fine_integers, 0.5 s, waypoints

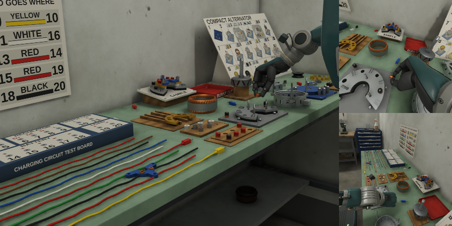R 522 -399 53, 4 45 -89, 100 -10 0, 1, tips 15 36 124, 16 60 126, 6 44 68, -10 41 61, -21 40 55. Base. Camera -178 815 368, 66 -71 -27, -74 -67 -4
52227,-39916,5277,-20619,-18701,-4872,115,1542,3551,12441,1617,5980,12567,645,4352,6836,-961,4081,6129,-2133,4004,5525,0,0,0

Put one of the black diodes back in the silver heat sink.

52890,-39140,7612,-20196,-23567,-2862,0,1620,3985,12334,1663,5591,12462,638,4345,6847,-969,4103,6121,-2102,3954,5534,10,9,2
